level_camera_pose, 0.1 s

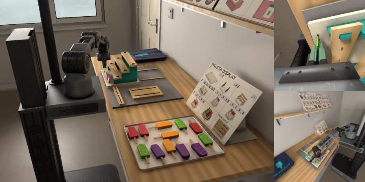R -254 690 1788, 2 100 -10, 97 0 25, 3. Base. Camera 775, -1 45 89, 100 1 0
R436673697502600490597500525003 B500500500

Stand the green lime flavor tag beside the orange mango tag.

R436673697502600491597500525000
